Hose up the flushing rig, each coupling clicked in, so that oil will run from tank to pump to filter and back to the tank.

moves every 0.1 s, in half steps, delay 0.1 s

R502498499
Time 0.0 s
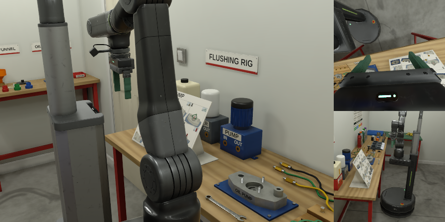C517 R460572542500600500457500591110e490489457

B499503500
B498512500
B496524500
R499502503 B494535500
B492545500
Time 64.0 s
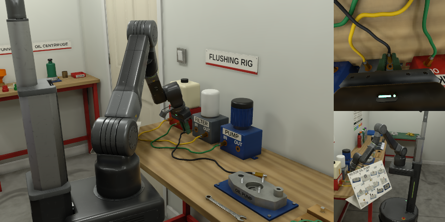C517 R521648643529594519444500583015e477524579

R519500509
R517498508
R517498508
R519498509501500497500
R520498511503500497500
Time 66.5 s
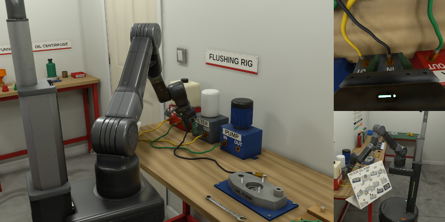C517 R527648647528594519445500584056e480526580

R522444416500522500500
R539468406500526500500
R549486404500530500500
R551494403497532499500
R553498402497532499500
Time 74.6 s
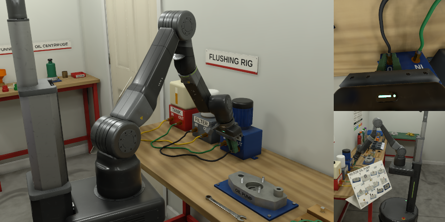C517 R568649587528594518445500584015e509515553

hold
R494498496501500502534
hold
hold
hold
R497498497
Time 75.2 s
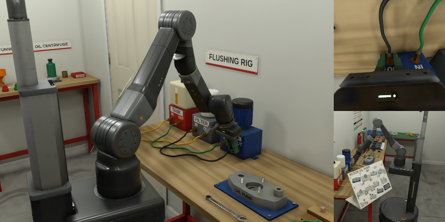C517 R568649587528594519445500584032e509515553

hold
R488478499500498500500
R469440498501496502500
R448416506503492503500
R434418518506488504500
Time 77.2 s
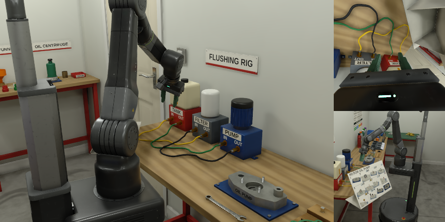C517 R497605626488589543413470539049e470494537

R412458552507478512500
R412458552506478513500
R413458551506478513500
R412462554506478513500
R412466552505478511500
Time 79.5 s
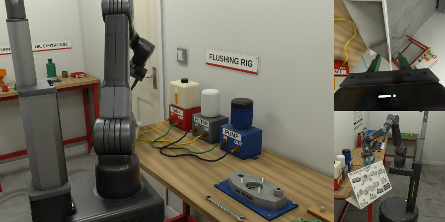C517 R447594658454580539413450501049e459501554

R474540516
R483528512
R492514506
hold
hold
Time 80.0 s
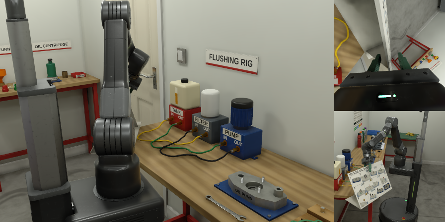C517 R441604663454580539413450501049e457506561

hold
R501498497500502500460
R499498498500502500460
R499498498500500500460
hold
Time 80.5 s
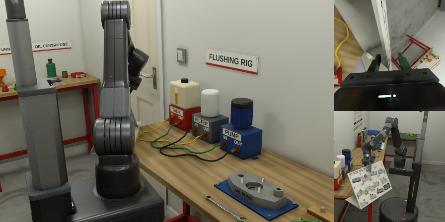C517 R440604663455580540413450502049e457506561

hold
hold
R501498497500500500460
R501498497500500500474
hold
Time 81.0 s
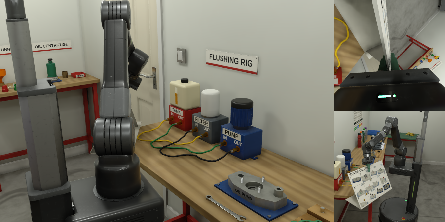C517 R441604663455580539413450502008e457506561

hold
hold
hold
R497498493501498502500
R488490468501488502500
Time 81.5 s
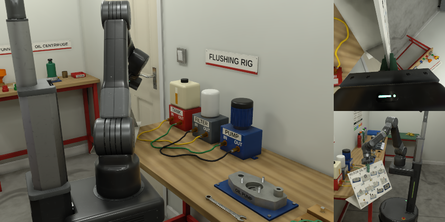C517 R441604663455580539413450502003e457506561

R484480439500476504500
R497478418499468507500
R515484410499464507500
R527490407499464507500
R529492406499464507500
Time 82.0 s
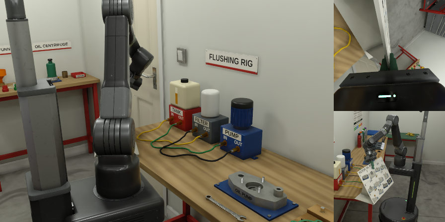C517 R441601645443578526418446480003e460502555

R536496403499464507500
R543498400499466507500
R552502405497472508500
R556504414496478506500
R551506438497486503500
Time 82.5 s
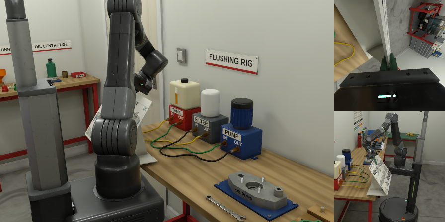C517 R452601621434575506430441459003e466498548

R546506460499494503500
R558504477499498503500
R576504484
R587502490500498500500
R590500495
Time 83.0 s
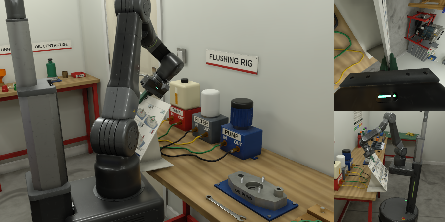C517 R468603613433574502433440456003e473499547

R591502499504500498500
R593502503507502495500
R590506511509500490500
R584506517511498486500
R575508526512498484500
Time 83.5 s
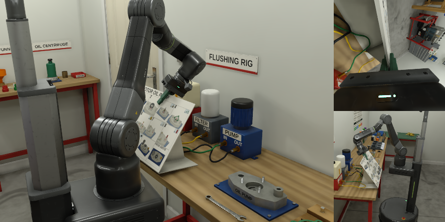C517 R491603614435576503432443455003e484503551

R567506534514498483500
R562504536512498484500
R561502534512498484500
R555504530512498484500
R547504527513498481500
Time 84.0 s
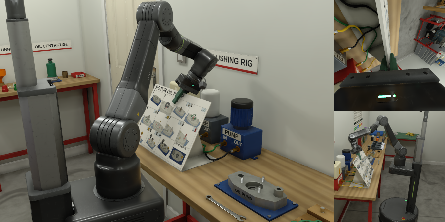C517 R508604622441581507428452450003e490508555

R543504527513498479500
R539504524513500479500
R527504517
R510504509
R489504496510502487500
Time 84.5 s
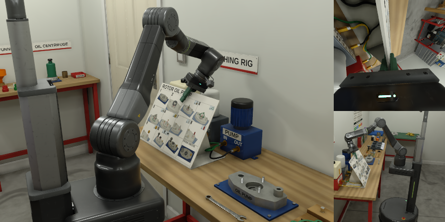C517 R515604626442581507428453449004e495512559

R474502485505502491500
R462504478501502497500
R456506474498500505500
R470504482
R488498492502500499500
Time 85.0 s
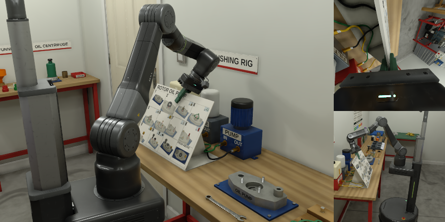C517 R508604622440580506429450450003e492510557

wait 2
R498500496502500499540
R498500496502500499540
R498500496502500499540
R498500496502500499540
R498500496502500499540
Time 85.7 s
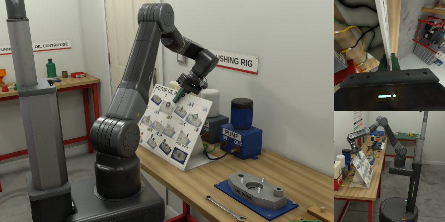C517 R507605622440580505429450450022e491509557

R499498498502500499528
hold
hold
hold
hold
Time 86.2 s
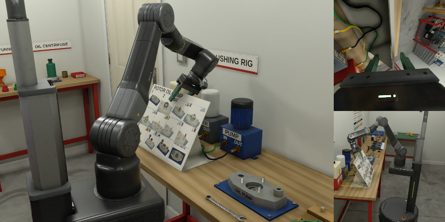C517 R507605622441580506429451450061e491509556

R503492497
R525460493
R551426491
R565410489
R561416490
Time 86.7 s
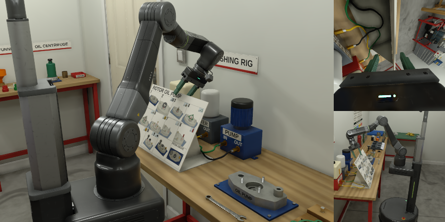C517 R515594621441580506429451450061e493508554

R536446493
R511480495
hold
hold
hold
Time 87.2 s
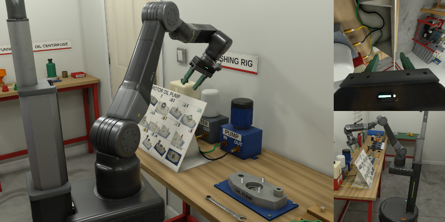C517 R521585621441580506429451450061e495508552

hold
hold
R498498496
hold
hold
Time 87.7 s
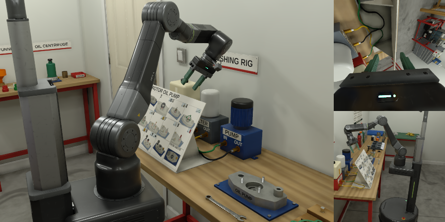C517 R521586620441580506429451450061e495508552

hold
hold
hold
hold
hold
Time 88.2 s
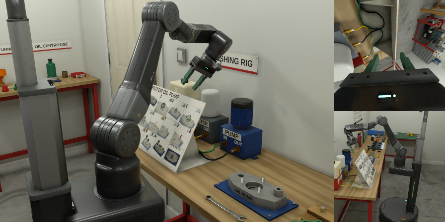C517 R521586620441580506429451450061e495508552

hold
hold
hold
hold
hold
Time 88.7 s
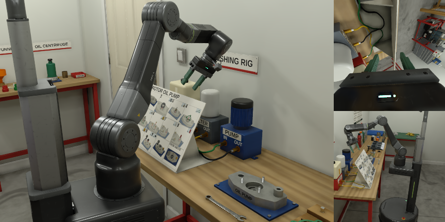C517 R521586620441580506429451450061e495508552

done
